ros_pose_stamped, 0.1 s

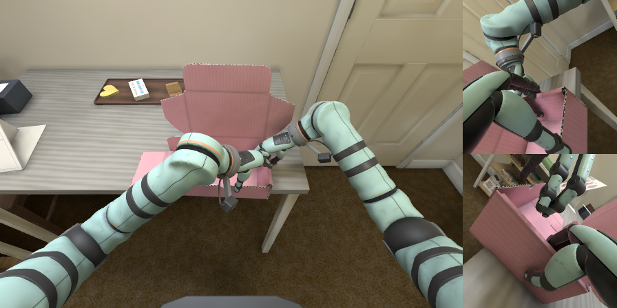R 507 -97 837, -1 16 -99, -1 99 16, 17, tips 13 26 104, 17 56 105, 3 56 105. L 428 -55 894, 10 -14 -98, -58 79 -18, 81, tips 12 10 103, 17 -90 104, 4 -84 106. Base. Head 0 43. Camera 157 -1 1333, 61 0 -79, 0 -100 0
right_pose: {position: {x: 0.5072, y: -0.0973, z: 0.8371}, orientation: {x: 0.006, y: -0.997, z: -0.082, w: 0.002}}
right_gripper: {position: 0.0169}
right_thumb: {thumb_x: 0.0134, thumb_y: 0.0262, thumb_z: 0.1036}
right_index: {index_x: 0.0172, index_y: 0.0558, index_z: 0.1053}
right_middle: {middle_x: 0.0033, middle_y: 0.0556, middle_z: 0.1050}
left_pose: {position: {x: 0.4284, y: -0.0548, z: 0.8938}, orientation: {x: -0.309, y: 0.947, z: -0.084, w: 0.027}}
left_gripper: {position: 0.0806}
left_thumb: {thumb_x: 0.0125, thumb_y: 0.0105, thumb_z: 0.1032}
left_index: {index_x: 0.0175, index_y: -0.0897, index_z: 0.1040}
left_middle: {middle_x: 0.0039, middle_y: -0.0838, middle_z: 0.1063}
base: {forward: 0.0000, left: 0.0000, turn_left: 0.000}
head: {pan: -0.002, tilt: 0.753}

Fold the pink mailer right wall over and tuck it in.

right_pose: {position: {x: 0.5072, y: -0.0970, z: 0.8344}, orientation: {x: 0.010, y: -0.999, z: -0.048, w: -0.001}}
right_gripper: {position: 0.0017}
right_thumb: {thumb_x: 0.0144, thumb_y: 0.0442, thumb_z: 0.0966}
right_index: {index_x: 0.0172, index_y: 0.0418, index_z: 0.1002}
right_middle: {middle_x: 0.0033, middle_y: 0.0486, middle_z: 0.1020}
left_pose: {position: {x: 0.4311, y: -0.0293, z: 0.9093}, orientation: {x: -0.285, y: 0.956, z: -0.069, w: 0.021}}
left_thumb: {thumb_x: 0.0130, thumb_y: 0.0104, thumb_z: 0.1039}
left_index: {index_x: 0.0179, index_y: -0.0896, index_z: 0.1041}
left_middle: {middle_x: 0.0040, middle_y: -0.0881, middle_z: 0.1061}
base: {forward: 0.0001, left: 0.0001, turn_left: 0.000}
